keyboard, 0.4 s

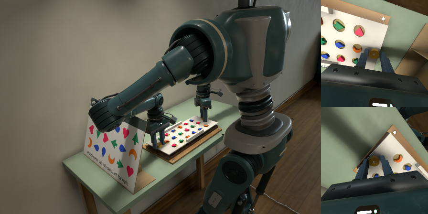R 172 576 1139, -1 100 1, 13 1 -99, 35. L -62 572 916, -1 100 0, -71 -1 -70, 35. Base. Camera 628, -4 40 92, 100 9 0

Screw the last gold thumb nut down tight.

R> d1 x23 L> q1 x23
